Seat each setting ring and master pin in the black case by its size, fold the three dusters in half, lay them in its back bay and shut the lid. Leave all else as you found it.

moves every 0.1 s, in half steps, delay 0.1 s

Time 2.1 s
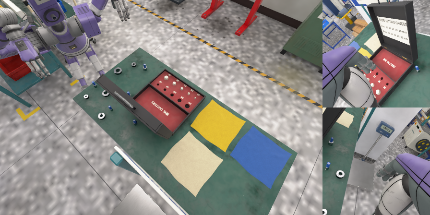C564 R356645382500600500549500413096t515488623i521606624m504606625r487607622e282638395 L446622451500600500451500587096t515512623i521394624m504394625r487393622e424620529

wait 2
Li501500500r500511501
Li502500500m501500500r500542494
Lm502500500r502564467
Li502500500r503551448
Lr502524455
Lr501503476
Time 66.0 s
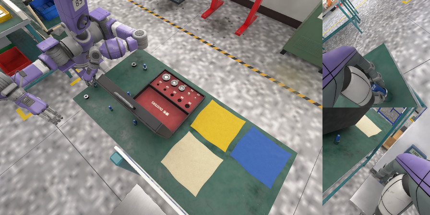C564 R366668330500600500586500448096t515488623i521606624m504606625r487607622e296669364 L383717408500600500562500578007t515465624i524443626m506442626r490460565e467670458

Lr500500497
Lt501484495
Lr500500497
hold
Lt501484494r500499497
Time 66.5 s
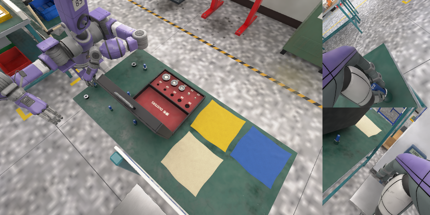C564 R366668330500600500586500448096t515488623i521606624m504606625r487607622e296669364 L383717408500600500562500578005t515464624i524444626m506443625r490460560e467670458

hold
hold
L500482500i498509496r500499498
L500462500
L502444500
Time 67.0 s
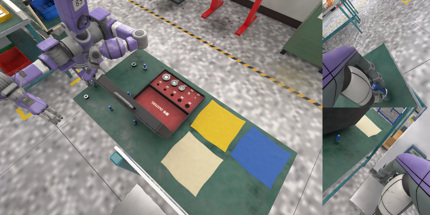C564 R366668330500600500586500448096t515488623i521606624m504606625r487607622e296669364 L383715408500600500562500578005t515464624i524444626m506443625r490458557e467670458

L504432501
L523430506500496500500
L546436510500490500500
L571458512500486500500e532484568
L584482514500484500500e537500575
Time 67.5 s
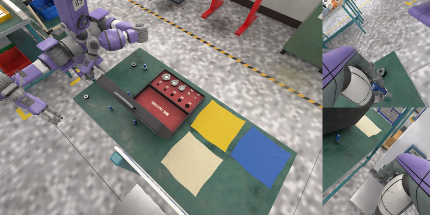C564 R366668330500600500586500448096t515488623i521606624m504606625r487607622e296669364 L388698410500600500560500580005t515464624i524444625m506443625r490458556e469661464

L590494515500482500500e536512579
L590498517500482500500e530514580
L588500517500482500500
L588500515500482500500
L591500513500482500500
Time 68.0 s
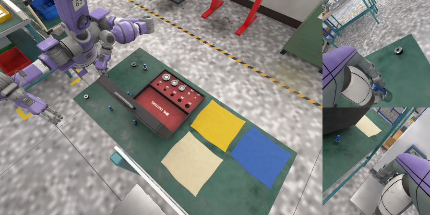C564 R366668330500600500586500448096t515488623i521606624m504606625r487607622e296669364 L412696414499600499546501589005t515464624i524444625m506443625r490458556e478663485

L591498509500482498500
L590498503502480498500
L589498499502480500500
L588500493500480500500e500502535
L589500489500478500500
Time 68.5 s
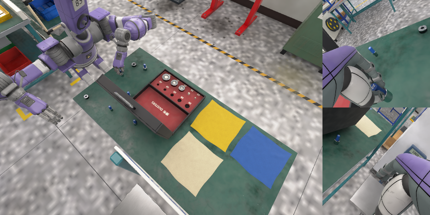C564 R366668330500600500586500448096t515488623i521606624m504606625r487607622e296669364 L437696416500600500529500596005t515464624i524444625m506443625r490458556e480668501

L588500483500478500500
L588500479500478498500
L587500473500478498500
L586500469500478498500
L586502467500478500500e501498480
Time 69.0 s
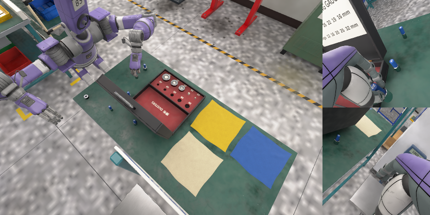C564 R366668330500600500586500448096t515488623i521606624m504606625r487607622e296669364 L461696411499600500509500600005t515464624i524444625m506443625r490458556e480669504

L586500467500478500500e500496476
L584500467500476498500e499496472
L582500468500476498500e498496468
L581500466498478498500e498496464
L583500465498478498500e495494462
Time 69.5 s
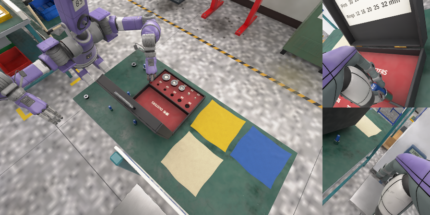C564 R366668330500600500586500448096t515488623i521606624m504606625r487607622e296670364 L485696402499600500487500599005t515464624i524444625m506443625r490458556e480669497

L586500467500478498500e493492459
L584502467500478498500
L583504463500478498500
L579508464500478498500
L561522467500484498500m500510495r500499500
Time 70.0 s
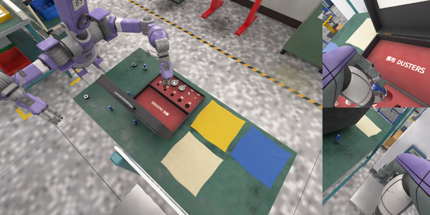C564 R366668330500600500586500448096t515488623i521606624m504606625r487607622e296669364 L508697393499600500467500594005t515464624i524444625m506443625r490458556e478667484

L540534473498492498500
L521536478498496498500
L509528484
L503516491
hold
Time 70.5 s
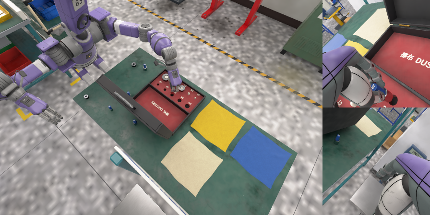C564 R366668330500600500586500448096t515488623i521606624m504606625r487607622e296669364 L518705386500600499459500591005t515464624i524444625m506443625r490457556e475671473

L500500500
hold
hold
L498504502
L496510503500500498500
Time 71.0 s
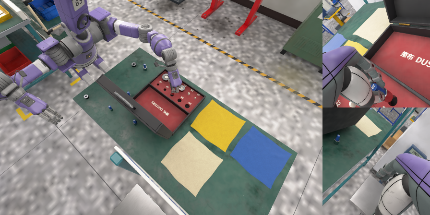C564 R366668330500600500586500448096t515488623i521606624m504606625r487607622e296669364 L518706386500600499459501591005t515464624i524444625m506443625r490457556e475671473

L497514505
L497512505500500498500
L498508502
hold
hold
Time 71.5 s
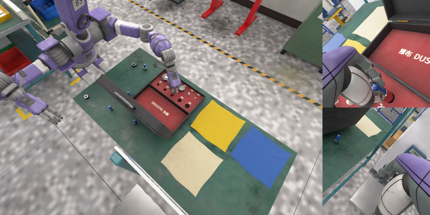C564 R366668330500600500586500448096t515488623i521606624m504606625r487607622e296669364 L518709387502600499459502591005t515464624i524444625m506443625r490457556e476672476

hold
L500500500
L500502500498500500500
L500506500
L500506500
L500506500
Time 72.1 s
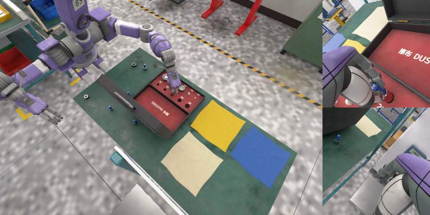C564 R366668330500600500586500448096t515488623i521606624m504606625r487607622e296669364 L518709387501600498459502591005t515464624i524444625m506443625r490457556e476673476

L500506500
L500506500
L500504500
L500506500
L500506500
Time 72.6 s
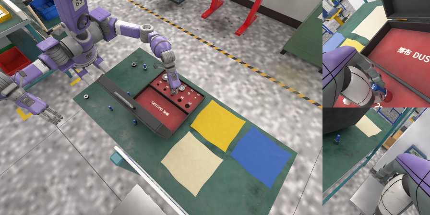C564 R366668330500600500586500448096t515488623i521606624m504606625r487607622e296669364 L518711387501600498459502591005t515464624i524445625m506443625r490457556e476674476

L500506500
L500506500
L500506500
L500504500e500496502
L500504500e500494502
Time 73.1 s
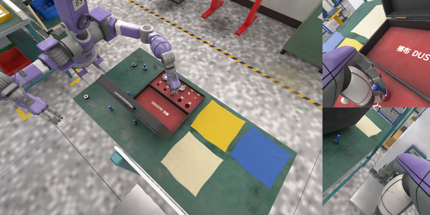C564 R366668330500600500586500448096t515488623i521606624m504606625r487607622e296669364 L518713387501600498459502591005t515464624i524445625m506443625r490457556e477675477

L500504500
L500506500
L500508500
L500506500
L500506500t502484495i497509497
